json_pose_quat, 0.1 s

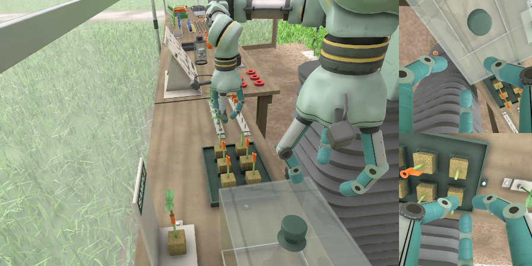R 412 -94 151, 0 1 -100, -35 -94 -1, 21, tips 0 -18 146, 16 9 147, -16 9 146. L 346 334 289, 0 0 -100, 100 1 0, 54, tips 0 35 147, 30 -18 147, -31 -17 147. Base. Camera 520 596 539, -3 -84 -54, -99 8 -7
{"right": {"position": [0.412, -0.094, 0.151], "rotation": [0.004, -0.984, 0.177, -0.002], "gripper": 0.021, "thumb": [0.000, -0.018, 0.146], "index": [0.016, 0.009, 0.147], "middle": [-0.016, 0.009, 0.146]}, "left": {"position": [0.346, 0.334, 0.289], "rotation": [0.000, 0.703, 0.711, 0.000], "gripper": 0.054, "thumb": [0.000, 0.035, 0.147], "index": [0.030, -0.018, 0.147], "middle": [-0.031, -0.017, 0.147]}, "base": [0.000, 0.000, 0.000]}

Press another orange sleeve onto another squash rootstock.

{"right": {"position": [0.396, -0.152, 0.141], "rotation": [0.003, -0.963, 0.270, -0.001], "index": [0.017, 0.010, 0.147], "middle": [-0.017, 0.010, 0.146]}, "left": {"rotation": [0.000, 0.703, 0.711, 0.001]}}
